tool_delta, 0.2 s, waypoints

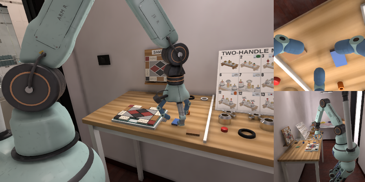R 121 298 518, 0 100 1, -7 -1 100, 48, tips 0 -32 133, 28 16 133, -28 16 133. Base. Camera 348, -3 30 95, 99 11 0

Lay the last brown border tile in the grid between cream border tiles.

R467478512501500506501t500500500i500500500m500500500 B500500500
